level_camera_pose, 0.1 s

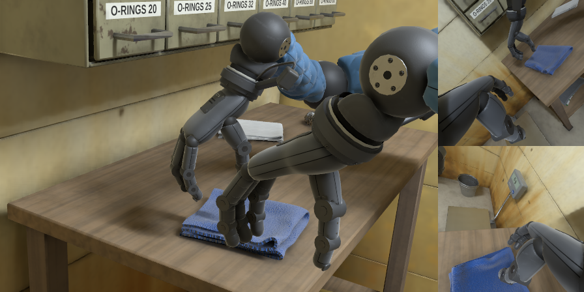R 14 299 751, 20 98 4, -95 21 -24, 53, tips 17 12 123, 27 81 125, 6 82 125, -16 82 121. L 83 263 511, 0 100 0, 77 0 -64, 70, tips 17 -3 123, 27 -90 125, 6 -90 125, -16 -90 121. Camera 1222, 2 31 95, 100 -5 0
R504575438520598504405521476053t500500500i500500500m500500500r500500500 L521566378500600500577500436070t500500500i500500500m500500500r500500500

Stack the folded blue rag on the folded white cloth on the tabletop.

R503577441521598502403521491054i501500500
